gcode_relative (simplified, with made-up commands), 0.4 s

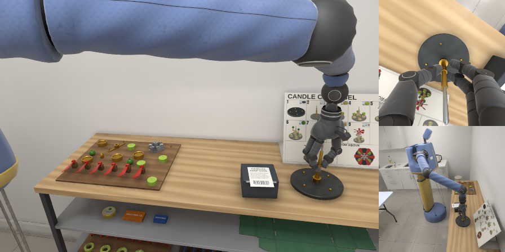R 845 -727 97, 1 0 -100, -64 77 -1, 10, tips 0 -10 176, 15 26 178, -15 17 176. Base. Camera -93 -703 638, 80 43 -41, 45 -89 -5

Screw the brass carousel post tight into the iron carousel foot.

G91 G1 X-4.2 Y5.1 Z-0.2 A0.2 B-0.3 C-42.5 S0.0
